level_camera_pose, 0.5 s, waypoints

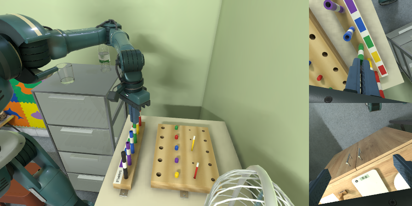R -314 171 -75, 0 100 0, 38 0 92, 110. L -63 380 484, 0 100 0, -70 0 72, 4. Base. Camera 483, 1 54 84, 100 -2 0
R422543231500600500538500592110 L484595371500600500430500572004 B500500500

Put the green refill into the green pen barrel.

L484595371500600500430501572024
